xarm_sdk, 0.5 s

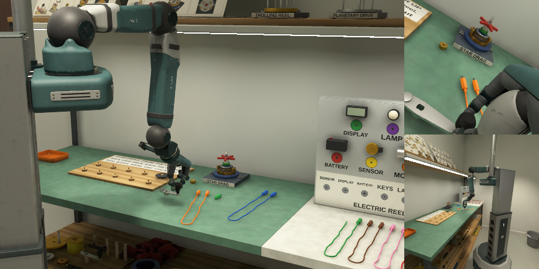R 391 293 886, -5 14 -99, 88 47 2, 10, tips 16 28 124, 16 60 126, 6 45 62. Base. Camera 19 -1325 1462, 26 94 -23, 96 -27 0
arm.set_servo_cartesian([391.3, 292.9, 886.4, 178.9, -8.4, 118.0])
arm.set_gripper_position(88)
arm.move_thumb(16.3, 27.6, 124.2)
arm.move_index(15.5, 59.9, 125.7)
arm.move_middle(6.3, 45.1, 62.5)
base.move(0.0, 0.0, 0.0)

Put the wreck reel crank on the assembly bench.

arm.set_servo_cartesian([390.7, 294.0, 872.8, 178.1, -2.1, 126.8])
arm.set_gripper_position(0)
arm.move_thumb(16.6, 37.5, 121.6)
arm.move_index(16.9, 49.4, 122.5)
arm.move_middle(6.2, 44.3, 63.3)
